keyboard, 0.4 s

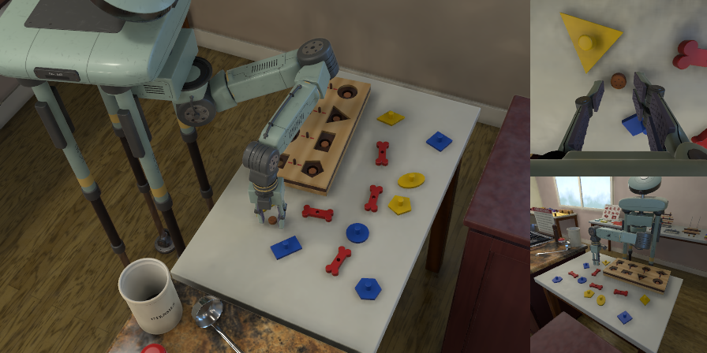R -136 1473 1049, 0 100 0, 99 0 -16, 42. Base. Camera 1501, -8 78 63, 99 10 0

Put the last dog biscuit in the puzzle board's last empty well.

> f2 s1 x25
